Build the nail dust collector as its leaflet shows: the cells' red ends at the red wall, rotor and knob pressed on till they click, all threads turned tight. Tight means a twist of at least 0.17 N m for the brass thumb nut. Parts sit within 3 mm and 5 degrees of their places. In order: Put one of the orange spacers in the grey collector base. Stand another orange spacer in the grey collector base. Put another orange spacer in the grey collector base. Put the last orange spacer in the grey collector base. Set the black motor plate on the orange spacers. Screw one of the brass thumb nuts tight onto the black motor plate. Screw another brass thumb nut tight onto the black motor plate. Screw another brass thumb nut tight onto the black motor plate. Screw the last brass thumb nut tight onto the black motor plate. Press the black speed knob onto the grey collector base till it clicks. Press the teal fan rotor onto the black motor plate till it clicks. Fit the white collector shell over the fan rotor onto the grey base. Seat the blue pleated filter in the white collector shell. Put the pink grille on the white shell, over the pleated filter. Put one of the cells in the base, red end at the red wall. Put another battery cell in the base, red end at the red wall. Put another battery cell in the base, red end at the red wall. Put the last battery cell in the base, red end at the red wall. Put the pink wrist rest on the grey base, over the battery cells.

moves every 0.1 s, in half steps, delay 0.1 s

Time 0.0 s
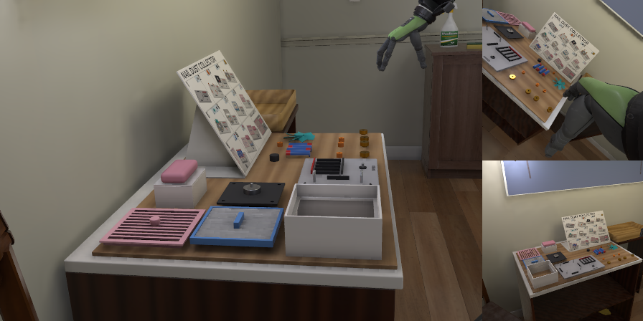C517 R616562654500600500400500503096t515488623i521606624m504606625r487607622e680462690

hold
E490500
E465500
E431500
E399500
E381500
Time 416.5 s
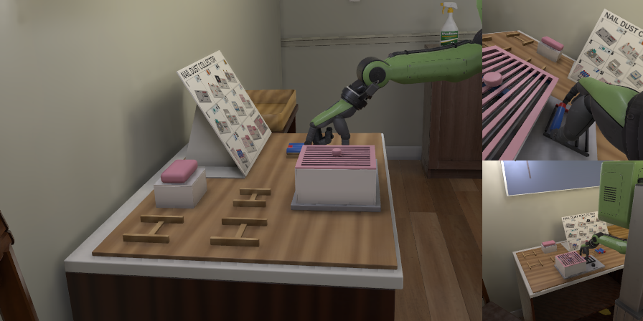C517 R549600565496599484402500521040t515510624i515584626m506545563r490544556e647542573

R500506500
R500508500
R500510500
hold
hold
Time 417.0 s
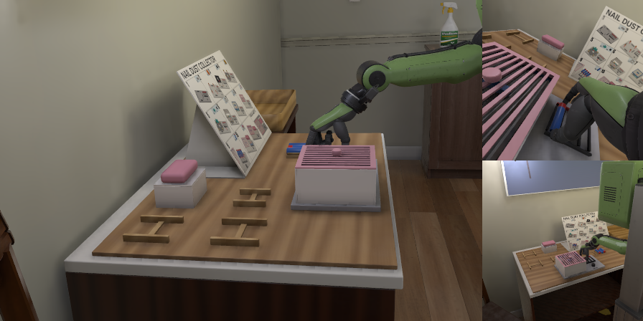C517 R548602565496599484402500521040t515510624i515584626m506545563r490544556e647542573

hold
R500500500t501507500i501493500
Rt500501500i500499500
Rt500499500i500501500
Rt500498500i500502500
Rt500497500i500503500
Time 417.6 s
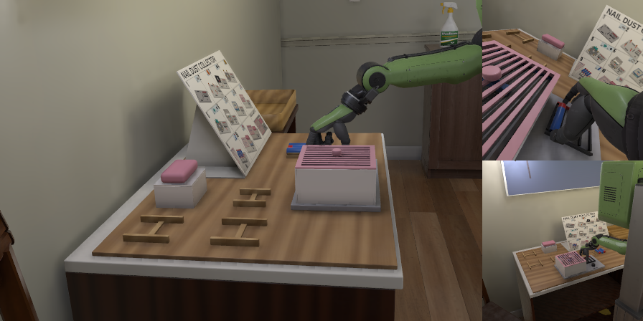C517 R548602565496599484402500521042t515509624i515586626m506545563r490544556e647542573

Rt500493500i500506500m500499502r500499501
Rt500492500i500506500m500499505r500498505
Rm500500506r500499505
Rt500498500m500500506r500499505
Rm500500505r500499505
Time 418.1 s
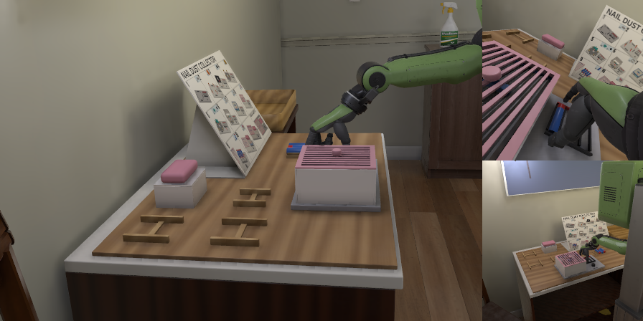C517 R548602565496599484402500521053t515500624i515593626m506545568r490542561e647542573

R500494500m500499505r500499504
R500476500r500499503
R498466508502500499500
R493470536509498499500
R486482562515498497500
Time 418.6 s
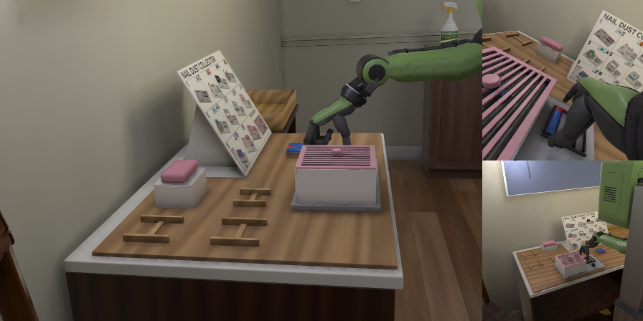C517 R548597567497599485402500521053t515500624i515593626m506544574r490540566e647542573

R481496580518498495500
R478504589520500494500
R477506592519500497500
R477506592519500497500
R478506594519500497500
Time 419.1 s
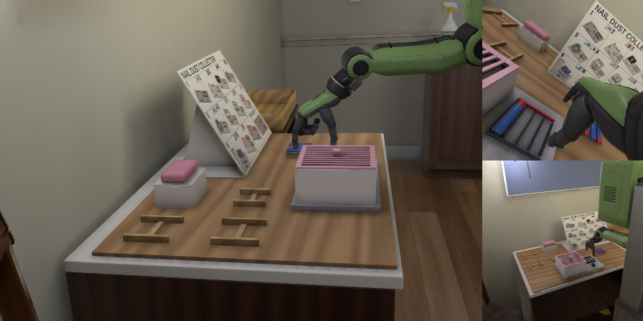C517 R543597589500600502402500519053t515500624i515593626m506544574r490540566e641541587

R480506593519500497500
R481506587518500498500
R483506579515500497500
R487504567512500497500
R489502553511500498500
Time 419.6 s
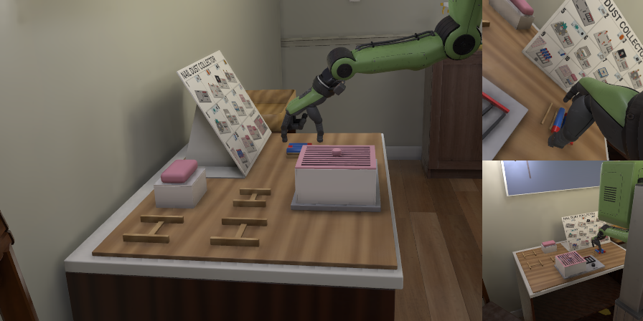C517 R538599612503598517402500520053t515500624i515593626m506544574r490540566e634538599

R493500536
R496500522504500499500
hold
hold
hold
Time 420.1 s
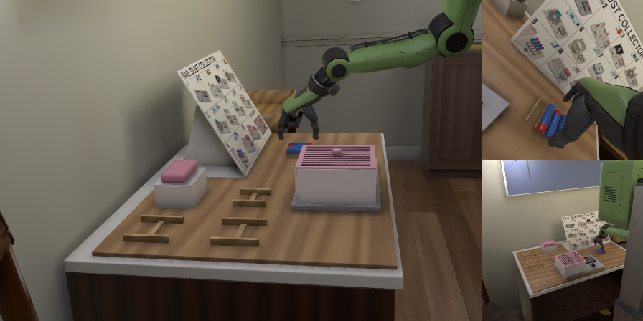C517 R537599619504598522402500520053t515500624i515593626m506544574r490540566e631536602

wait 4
R501506494498502501500
R501510490496502501500
R499514488
R498514489498500501500
R499516491498500501500
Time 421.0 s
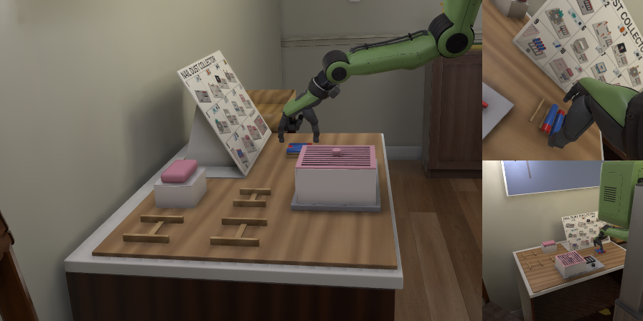C517 R537602617504598519402500520053t515500624i515593626m506544574r490540566e630537601

R501516494497500499500
R501514497
R499512498
R500512500498500501500
R500514500
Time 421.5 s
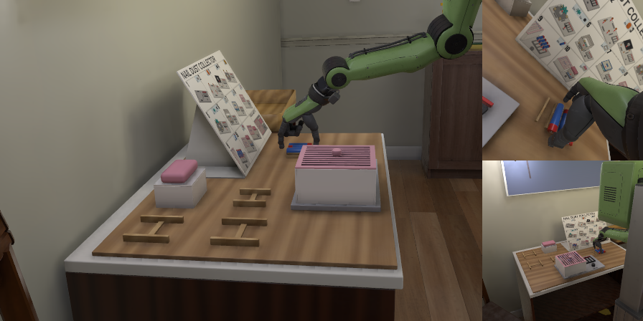C517 R537605616504598518402500520053t515500624i515593626m506544574r490540566e629537600

hold
R500502500
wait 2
R500500500t500505500i500496500
hold
Ri500496500
Rt500504500i500496500
